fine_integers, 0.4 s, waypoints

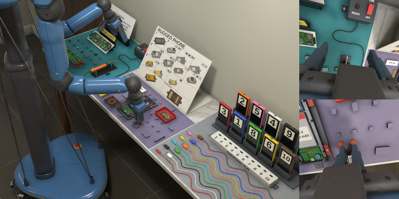R 416 -277 835, 11 5 -99, 45 -89 0, 16. L 402 269 967, 34 6 -94, 45 -89 11, 94. Base. Camera 189 -1775 2235, 14 75 -65, 98 -18 0
41640,-27655,83478,-30232,-7236,-1889,1574,40173,26899,96738,29787,7375,5368,9400,0,0,0

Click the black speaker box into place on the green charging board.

39377,-20472,85116,-30225,-7242,-1872,0,40154,26914,96740,29784,7374,5369,9400,-11,8,1
